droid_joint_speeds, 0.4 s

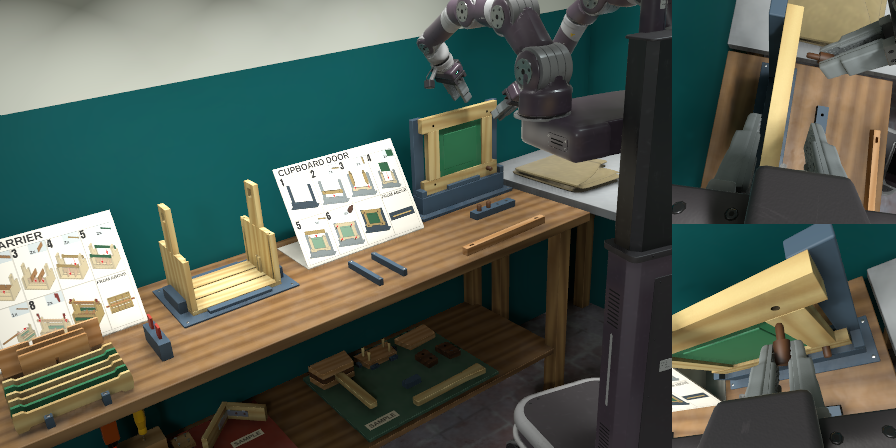R joints -13 26 61 61 133 21 -123, 596 -7 289, 63 41 -66, 24 -91 -33, 14. L joints 4 44 32 43 -143 -60 82, 620 112 363, 15 -52 -84, -97 -26 -1, 42. Torso joints 871. Base. Camera -1279 1090 832, 89 -25 -38, -30 -95 -9

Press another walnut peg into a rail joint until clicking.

[-0.01, 0.16, -0.17, -0.06, -0.13, -0.05, 0.14, 1.00, 0.00, 0.00, 0.00, 0.00, 0.00, 0.00, 0.00, 0.56, 0.000, 0.000, 0.000, 0.000]
